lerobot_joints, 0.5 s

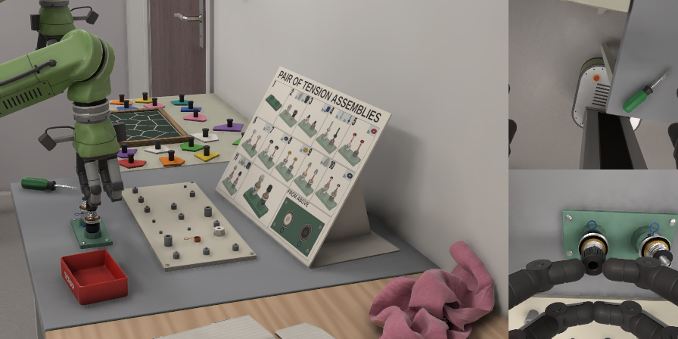R joints -1 -21 32 98 131 133 35, 405 -191 69, 7 1 -100, -11 99 0, 11, tips 19 -13 131, 18 14 131, -18 6 130, -18 -6 130. L joints 0 -51 88 79 110 159 -148, 369 198 201, -1 0 -100, 20 -98 0, 126, tips 18 74 147, 18 -74 147, -18 -74 147, -18 74 147. Torso joints 802. Base. Camera 261 -1535 587, 28 90 -32, 96 -29 2
{"right_j1.pos": -0.9, "right_j2.pos": -21.2, "right_j3.pos": 32.5, "right_j4.pos": 98.1, "right_j5.pos": 131.1, "right_j6.pos": 133.4, "right_j7.pos": 35.3, "right_grip.pos": 9, "right_thumb_x.pos": 18.5, "right_thumb_y.pos": -12.9, "right_thumb_z.pos": 130.9, "right_index_x.pos": 18.4, "right_index_y.pos": 14.4, "right_index_z.pos": 130.9, "right_middle_x.pos": -18.4, "right_middle_y.pos": 5.5, "right_middle_z.pos": 130.4, "right_ring_x.pos": -18.4, "right_ring_y.pos": -5.8, "right_ring_z.pos": 130.3, "left_j1.pos": 0.0, "left_j2.pos": -50.9, "left_j3.pos": 88.0, "left_j4.pos": 79.4, "left_j5.pos": 110.3, "left_j6.pos": 158.9, "left_j7.pos": -147.9, "left_grip.pos": 100, "left_thumb_x.pos": 18.4, "left_thumb_y.pos": 74.0, "left_thumb_z.pos": 146.6, "left_index_x.pos": 18.4, "left_index_y.pos": -74.1, "left_index_z.pos": 146.5, "left_middle_x.pos": -18.4, "left_middle_y.pos": -74.1, "left_middle_z.pos": 146.5, "left_ring_x.pos": -18.4, "left_ring_y.pos": 74.1, "left_ring_z.pos": 146.5, "t1.pos": 801.6, "forward.pos": 0.0, "left.pos": 0.0, "turn_left.pos": 0.0}

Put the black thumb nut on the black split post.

{"right_j1.pos": -0.8, "right_j2.pos": -17.5, "right_j3.pos": 25.9, "right_j4.pos": 102.2, "right_j5.pos": 123.4, "right_j6.pos": 138.9, "right_j7.pos": 91.4, "right_grip.pos": 0, "right_thumb_x.pos": 18.5, "right_thumb_y.pos": -5.2, "right_thumb_z.pos": 126.9, "right_index_x.pos": 18.4, "right_index_y.pos": 3.2, "right_index_z.pos": 124.5, "right_middle_x.pos": -18.4, "right_middle_y.pos": -5.3, "right_middle_z.pos": 124.3, "right_ring_x.pos": -18.4, "right_ring_y.pos": 4.3, "right_ring_z.pos": 124.2, "left_j1.pos": 0.0, "left_j2.pos": -50.8, "left_j3.pos": 88.0, "left_j4.pos": 79.3, "left_j5.pos": 110.3, "left_j6.pos": 158.9, "left_j7.pos": -147.9, "left_grip.pos": 100, "left_thumb_x.pos": 18.4, "left_thumb_y.pos": 74.0, "left_thumb_z.pos": 146.6, "left_index_x.pos": 18.4, "left_index_y.pos": -74.1, "left_index_z.pos": 146.5, "left_middle_x.pos": -18.4, "left_middle_y.pos": -74.1, "left_middle_z.pos": 146.5, "left_ring_x.pos": -18.4, "left_ring_y.pos": 74.1, "left_ring_z.pos": 146.5, "t1.pos": 801.5, "forward.pos": -0.1, "left.pos": -0.1, "turn_left.pos": 0.0}
